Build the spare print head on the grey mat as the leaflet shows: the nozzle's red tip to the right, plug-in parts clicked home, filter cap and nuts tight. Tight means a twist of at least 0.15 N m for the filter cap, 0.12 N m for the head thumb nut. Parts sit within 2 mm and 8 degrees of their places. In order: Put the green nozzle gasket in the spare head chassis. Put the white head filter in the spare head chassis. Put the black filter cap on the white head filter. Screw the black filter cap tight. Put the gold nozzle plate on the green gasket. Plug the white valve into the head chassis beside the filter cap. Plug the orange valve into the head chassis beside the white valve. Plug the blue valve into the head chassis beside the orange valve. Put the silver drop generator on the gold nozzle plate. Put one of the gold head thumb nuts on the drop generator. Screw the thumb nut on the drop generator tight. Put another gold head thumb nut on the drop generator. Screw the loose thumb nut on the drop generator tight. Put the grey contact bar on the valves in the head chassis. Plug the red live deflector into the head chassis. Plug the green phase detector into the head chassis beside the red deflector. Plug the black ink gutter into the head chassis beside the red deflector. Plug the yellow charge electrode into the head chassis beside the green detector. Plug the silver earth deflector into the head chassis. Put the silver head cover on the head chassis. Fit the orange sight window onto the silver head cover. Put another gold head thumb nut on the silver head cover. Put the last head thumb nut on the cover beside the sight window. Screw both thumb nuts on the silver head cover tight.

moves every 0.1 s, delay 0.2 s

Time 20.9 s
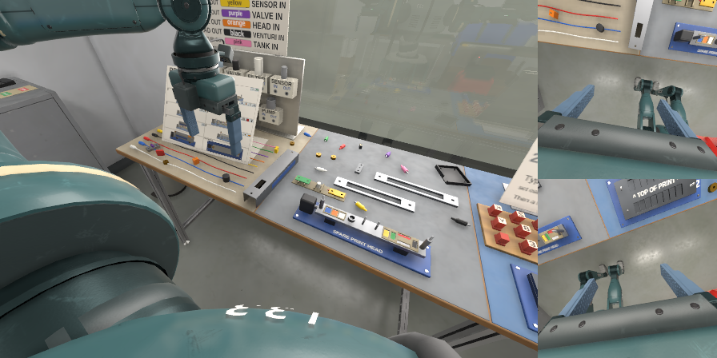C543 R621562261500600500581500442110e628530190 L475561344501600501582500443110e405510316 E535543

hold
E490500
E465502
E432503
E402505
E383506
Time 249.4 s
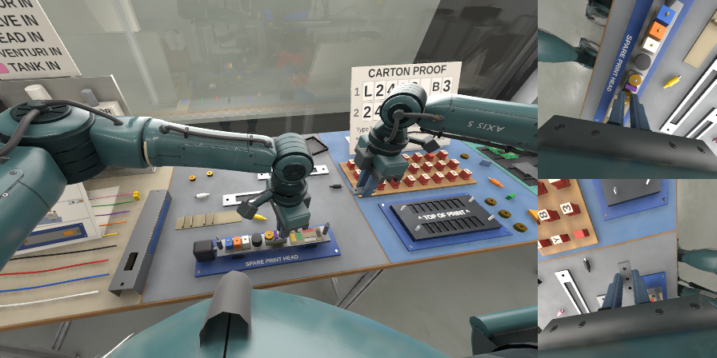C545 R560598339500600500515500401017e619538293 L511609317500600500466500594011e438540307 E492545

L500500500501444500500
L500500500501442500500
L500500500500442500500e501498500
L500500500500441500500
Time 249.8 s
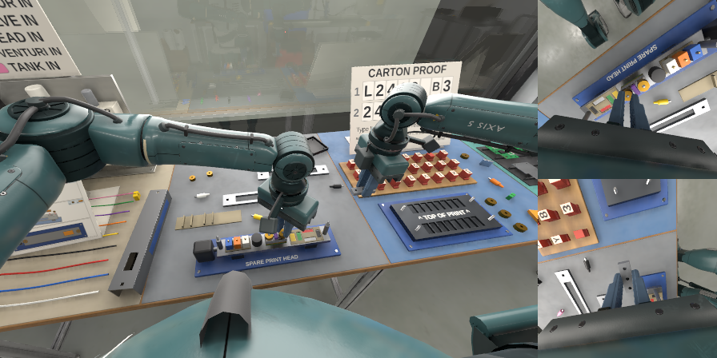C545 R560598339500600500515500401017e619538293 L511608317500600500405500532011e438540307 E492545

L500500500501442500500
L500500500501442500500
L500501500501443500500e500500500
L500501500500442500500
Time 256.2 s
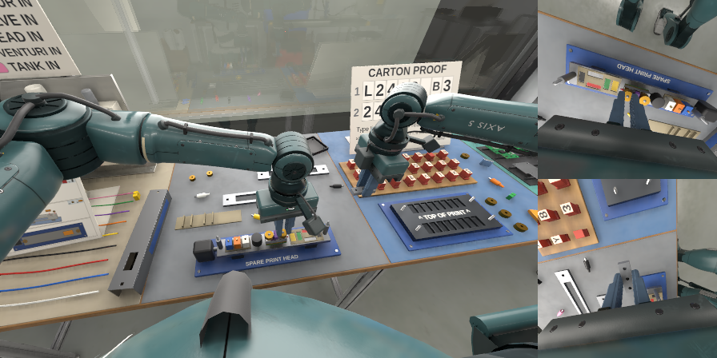C545 R560598339500600500515500401017e619538293 L511608317500600500416500446011e438538307 E492545

L500500500501442500500e501498500
L500500500500443500500
L500501500500443500500
L500501500500442500500e501498500
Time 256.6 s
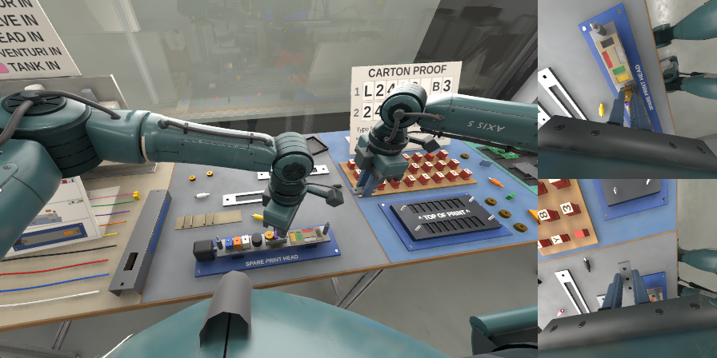C545 R560598339500600500515500401017e619538293 L511608317500600500478500402011e438537307 E492545

L500500500500442500500
L500500500501442500500e502496500
L500500500501442500500
L500500500500442500500
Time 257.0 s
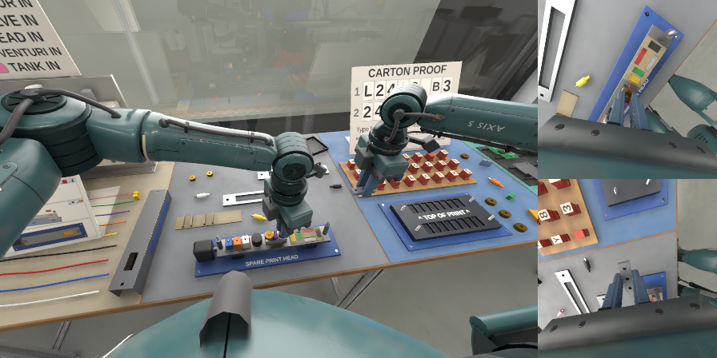C545 R560598339500600500515500401017e619538293 L511609317500600500562500422011e439536307 E492545

L500500500500443500500e502497500
L500500500501442500500
L500500500501442500500
L500501500500443500500e502498500
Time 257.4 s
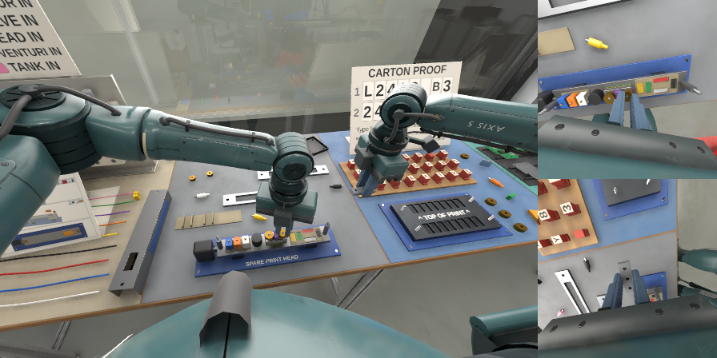C545 R560598339500600500515500401017e619538293 L511609317500600500600500500011e439535307 E492545

L500501500500442500500
L500500500501442500500
L500500500501442500500e501496500
L500500500501446500500
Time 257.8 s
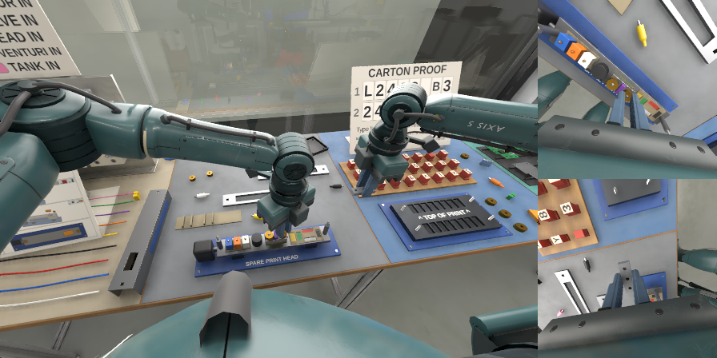C545 R560598339500600500515500401017e619538293 L511609317500600500554500584011e439535307 E492545

L500500500501467500500
L500500500500489500500
hold
hold
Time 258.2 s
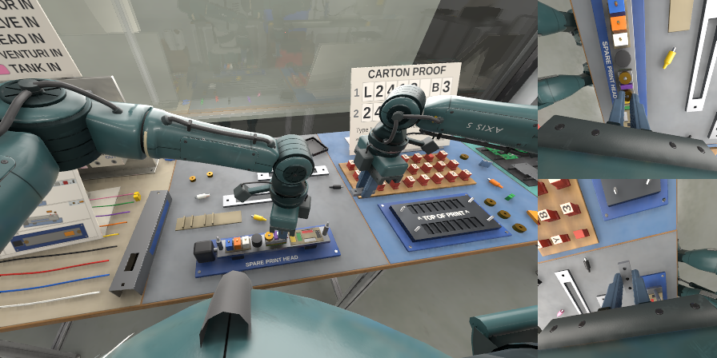C545 R560599339500600500515500401017e619539293 L511610317500600500517500599011e440534307 E492545

L499504500500500500500
L499507500500504500500
L500506500500525500500e501502500
L500506500499547500500e501503500
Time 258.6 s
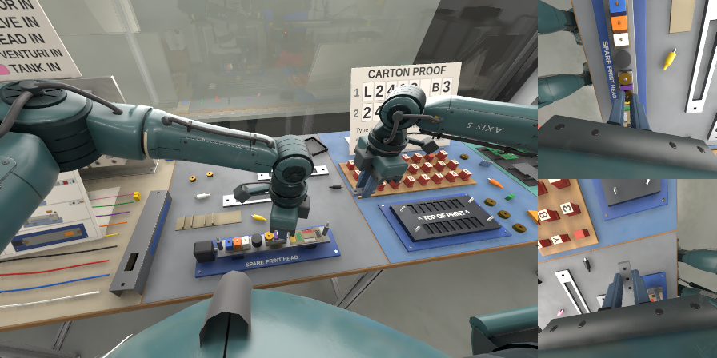C545 R560599339500600500515500401017e619539293 L511610318500600500519500598011e439535307 E492545

L500506500499557500500e499504500
L500506500499556500500
L500506500500542500500
L500506500500528500500
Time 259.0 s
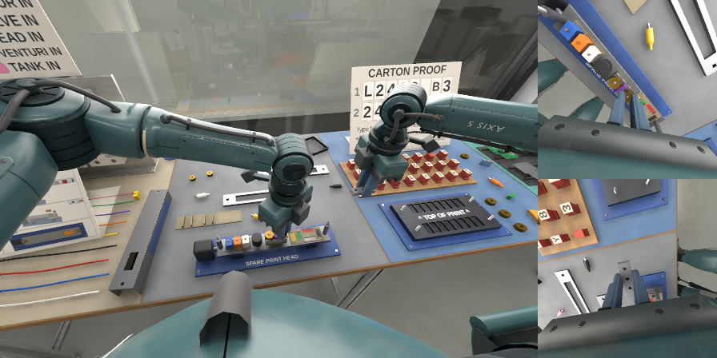C545 R560598339500600500515500401017e619538293 L511609318500600500582500557011e439534307 E492545

L500506500500522500500
L500506500499520500500
L500506500499519501500
L500506500500522500500e501499500
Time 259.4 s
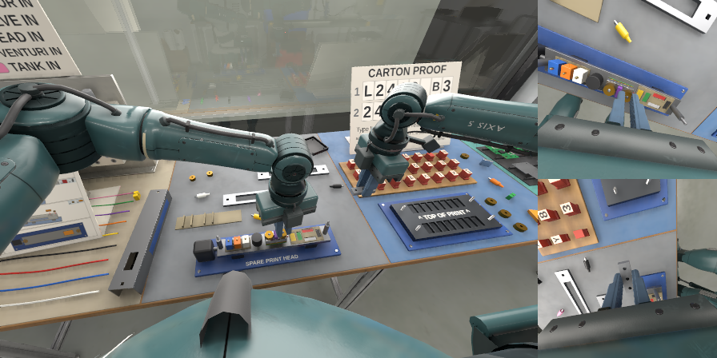C545 R560598339500600500515500401017e619538293 L511609318500600500597500524011e439536307 E492545

L500506500500537500500
L499506500499548500500
L499506500499540500500
L499506500500527501500
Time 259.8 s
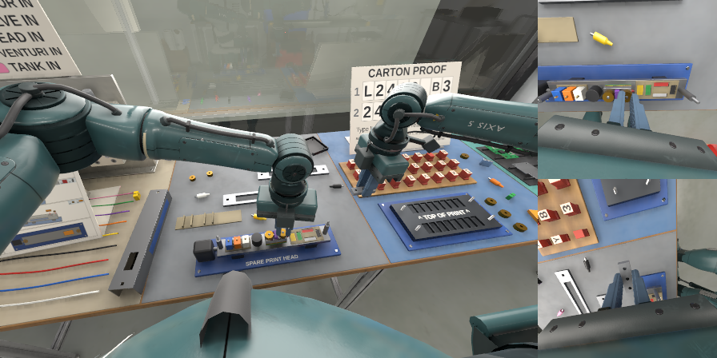C545 R560598339500600500515500401017e619538293 L511609317500600500596500472010e439536307 E492545

L499506501500521501500
L499506501499520500500
L499506500499520500500e500500500
L499506500500523501500
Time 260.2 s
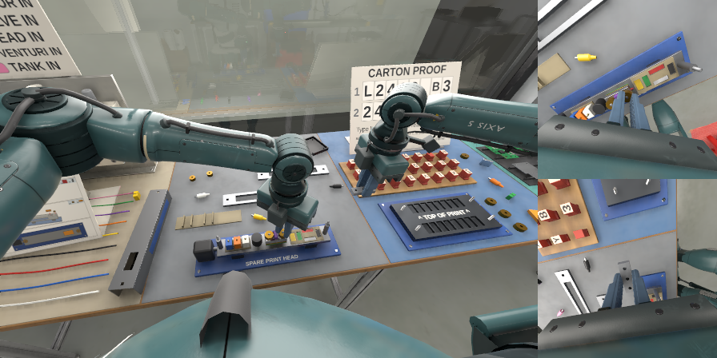C545 R560598339500600500515500401017e619538293 L511609318501600500577499437011e439537307 E492545

L499506500500536501500
L499506500500548500500
L499506500500541500500
L499506500500528501500
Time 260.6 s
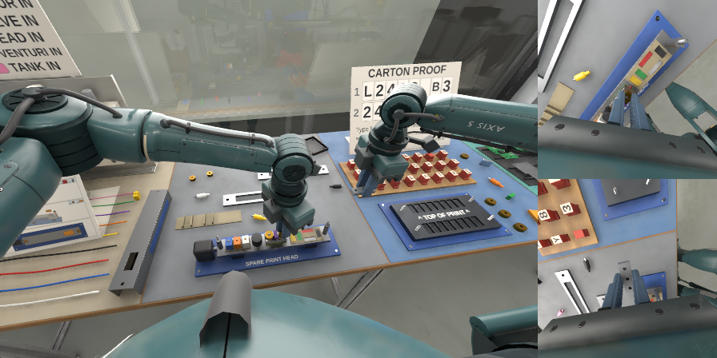C545 R560598339500600500515500401017e619538293 L511609317501600500531500405011e438537307 E492545

L499506500500521501500e502500500
L499506500500520501500
L499506501500520501500
L499506501499522500500
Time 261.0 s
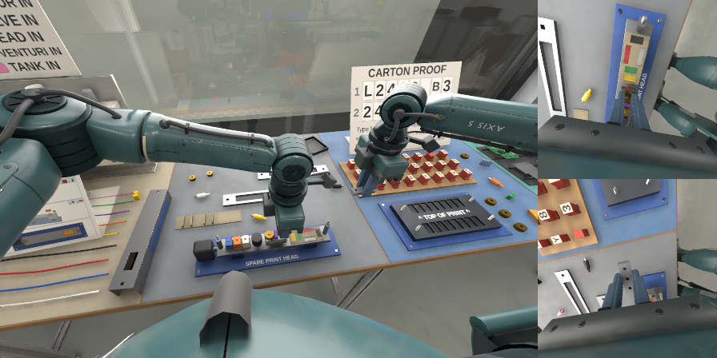C545 R560598339500600500515500401017e619538293 L511609317500600500503500400011e439537307 E492545

L499506501499536500500
L499506501500551501500e500501500
L499506501500557501500e501499500
L499506501500556501500
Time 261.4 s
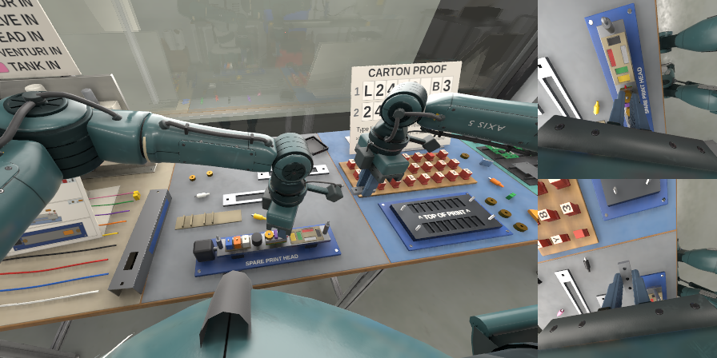C545 R560598339500600500515500401017e619538293 L511609317500600500451500413010e439537307 E492545

L500506501499542500500
L500506501499528500500
L500506501500521500500
L500506501500520501500
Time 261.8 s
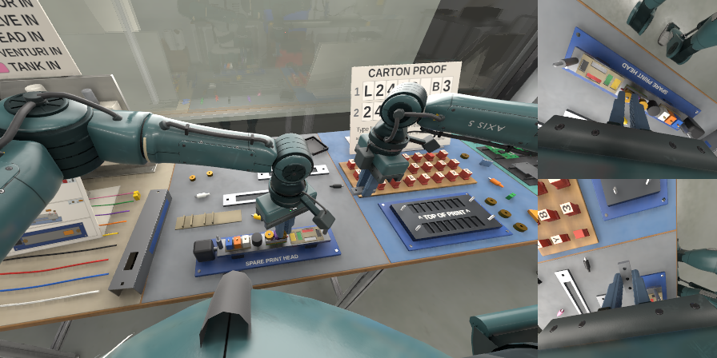C545 R560598339500600500515500401017e619538293 L511609317500600500409500459010e438538307 E492545

L500506501500520501500
L500506501500523500500e501500500
L500506501500536500500e500500500
L500506501500551500500e500501500
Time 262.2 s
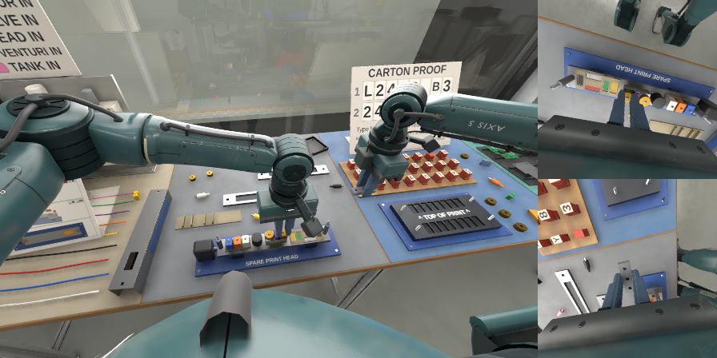C545 R560598339500600500515500401017e619538293 L511609317500600500400500490010e438538307 E492545

L500506501499557500500
L501506501499558501500
L501506501500559500500
L501506500500555500500e500502500
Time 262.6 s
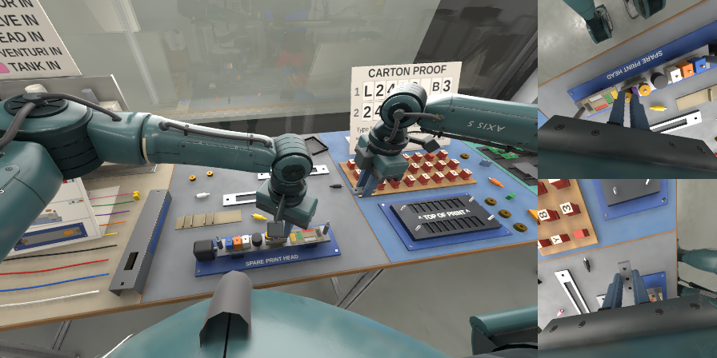C545 R560598339500600500515500401017e619538293 L511609317500600500425500566010e438538307 E492545

L500506500500534500500e501499500
L500506499499512501500e501500500
L499506499499503501500e500503500
hold
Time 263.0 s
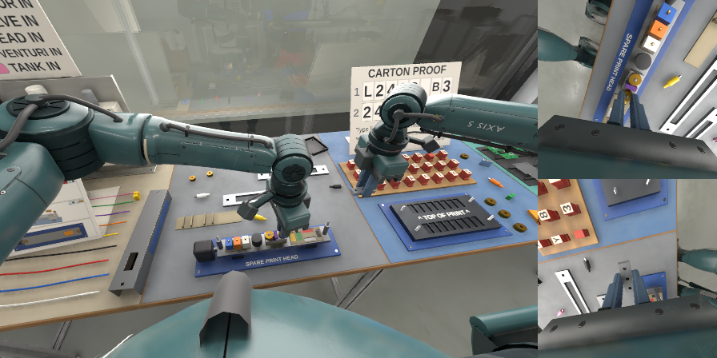C545 R560598339500600500515500401017e619538293 L511610318500600500468500595011e438538307 E492545

hold
L499501499
L499497499500496500500
L500497499501477500500
L500498500501457500500
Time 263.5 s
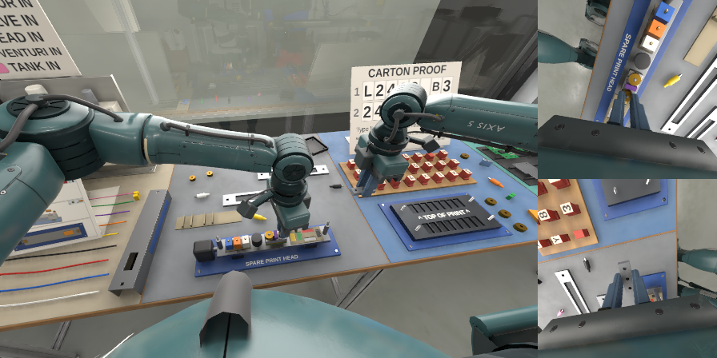C545 R560598339500600500515500401017e619538293 L511609317500600500468500595011e438538307 E492545

L501500500500447500500e501497500
L500501500500446500500
L500500500501446500500
L500500500501445500500e501498500
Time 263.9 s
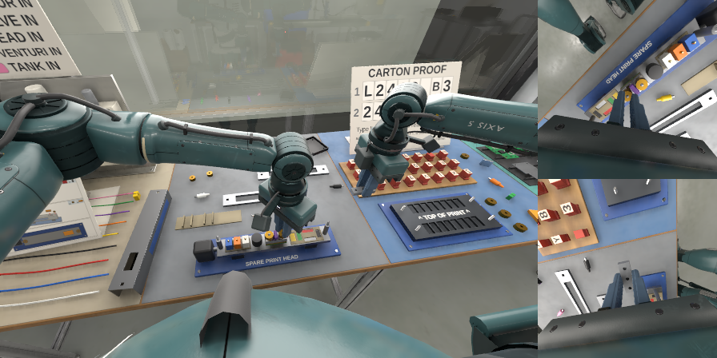C545 R560598339500600500515500401017e619538293 L511609317500600500411500546011e438538307 E492545

L500501500500445500500
L500501500500446500500
L500500500500446500500e502497500
L500500500501450500500
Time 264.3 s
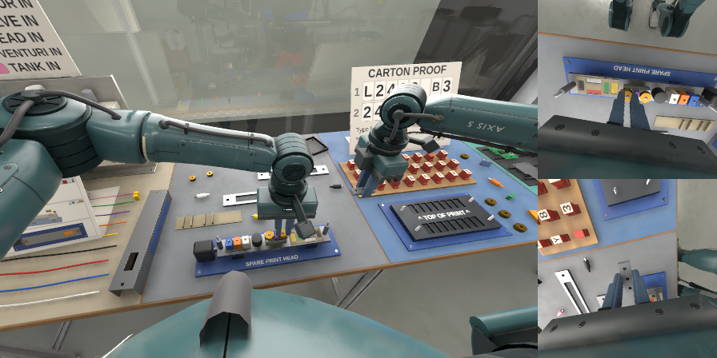C545 R560598339500600500515500401017e619538293 L511609317500600500406500465011e438538307 E492545

L500500500501469500500
L500500500500490500500
hold
hold
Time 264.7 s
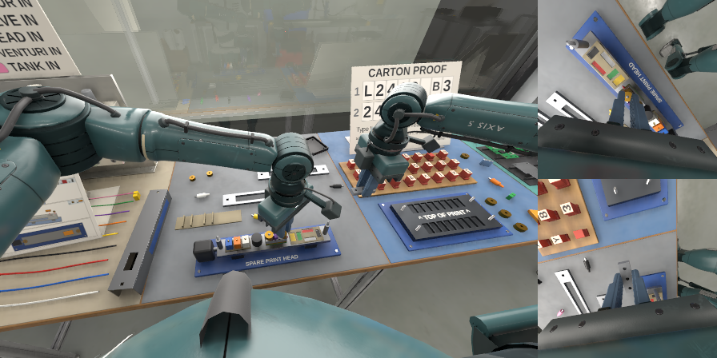C545 R560598339500600500515500401017e619538293 L511609317500600501434501425011e438536307 E492545

L500504500
L500508500500504500500
L500506500499523500500
L500506500499544500500e500501500
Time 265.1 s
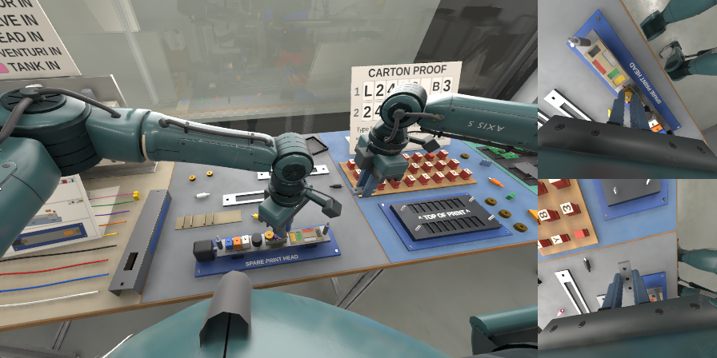C545 R560598339500600500515500401017e619538293 L511609318500600501432501427011e439537307 E492545

L500506499499553501500
L500506498499553501500
L499506498499540500500
L498506498499526500500
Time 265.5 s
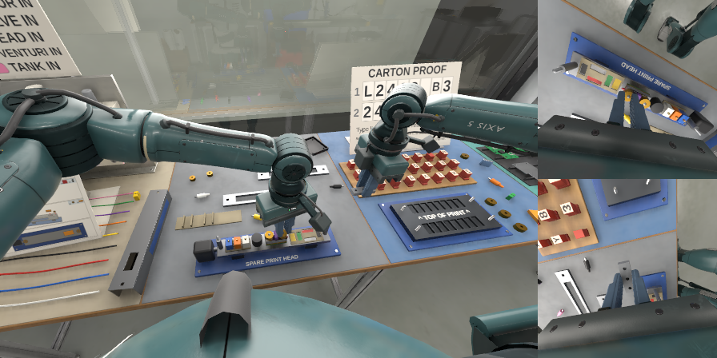C545 R560598339500600500515500401017e619538293 L511610318500600501402500480011e439537307 E492545

L498506497499520501500
L498506498500519501500
L498506498500519501500
L498506498499519501500e501499500
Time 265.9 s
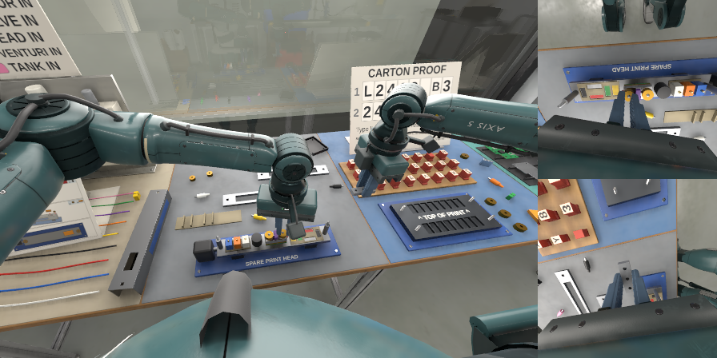C545 R560598339500600500515500401017e619538293 L511609318501600501403501524011e438538307 E492545

L498506499499519501500
L497506499499518501500
L497506499499518501500
L497506499500519501500
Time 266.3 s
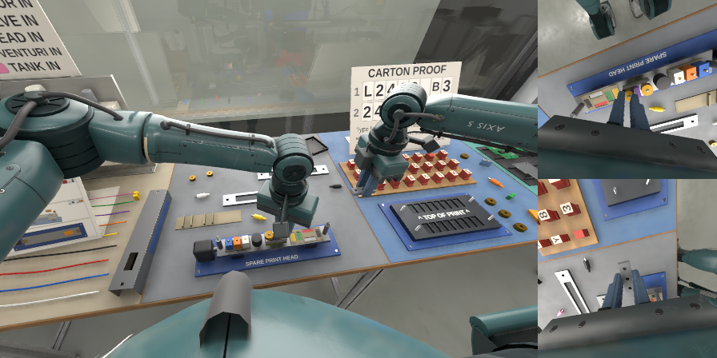C545 R560598339500600500515500401017e619538293 L511609318501600500413501550011e438538307 E492545

L498506499500519501500
L497506499499521501500
L497506499499534501500
L497506499500544501500e500500500
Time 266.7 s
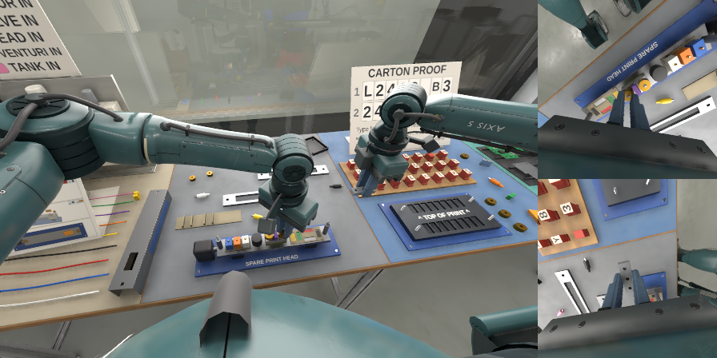C545 R560598339500600500515500401017e619538293 L511609318501600500428500570011e438539307 E492545

L500500500500494500500
hold
hold
hold
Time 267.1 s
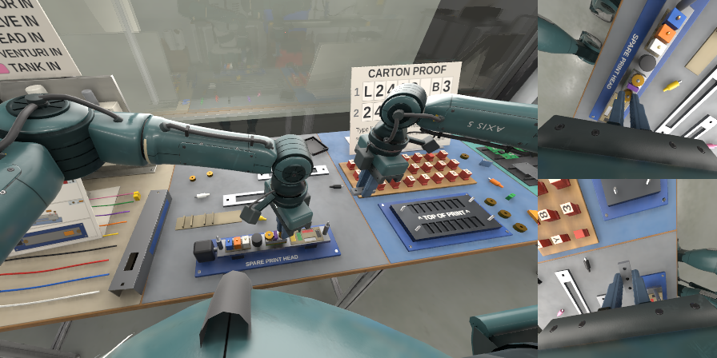C545 R560598339500600500515500401017e619538293 L511610317501600500439501580011e438539307 E492545

hold
L499498500
L498497500500496501516
L497497498500475501500
L498499496500453500500
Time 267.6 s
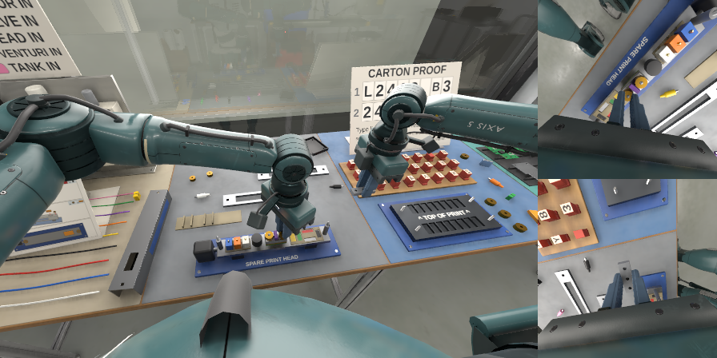C545 R560598339500600500515500401017e619538293 L511609317500600500438500578016e438538307 E492545

L499500497501445500500
L501500498501442500500e502497500
L503500500500442500500
L503500501500443500500
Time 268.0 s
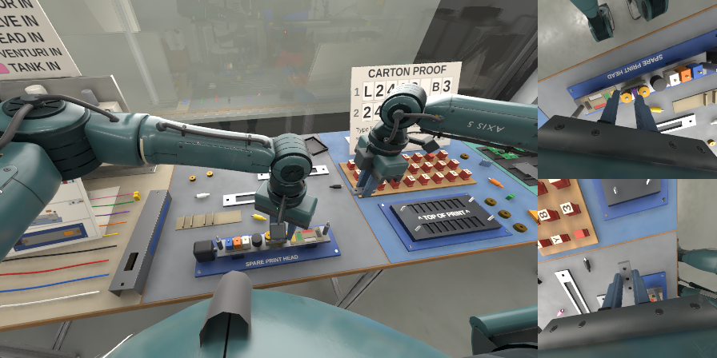C545 R560598339500600500515500401017e619539293 L510609316500600500402500521027e438538307 E492545

L502500501500442500500e503496500
L502500501501442500500
L502500501501442501500
L501501502500442500500e502498500
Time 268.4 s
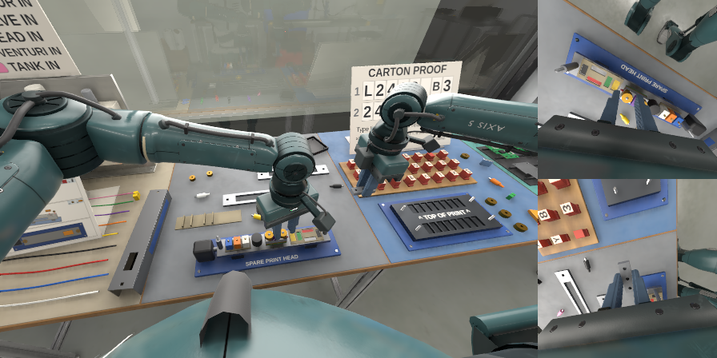C545 R560598339500600500515500401017e619538293 L511608317500600500429500429027e439536307 E492545

L500500503500442500500
L500500503500442500500
L500500502501442500500
L499501502501446500500e502496500
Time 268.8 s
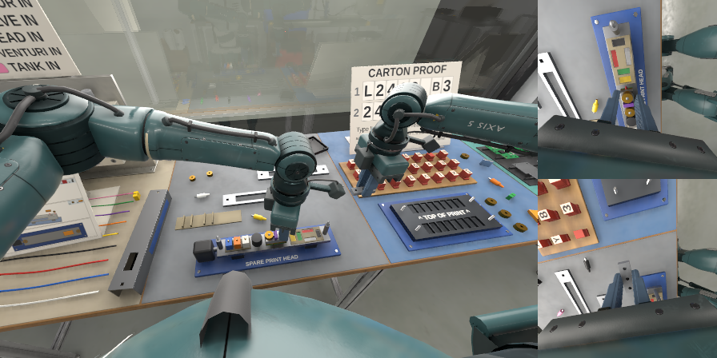C545 R560598339500600500515500401017e619538293 L512608318500600500499500400027e440536307 E492545

L499505501500467500500
L500508500500489500500
L500506500
L500502500500500500491
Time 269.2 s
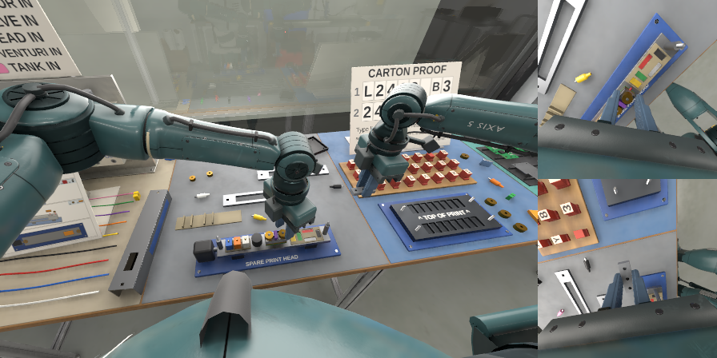C545 R560598339500600500515500401017e619538293 L512611318500600500559500419027e440536307 E492545

hold
L500500500500500500491
hold
hold
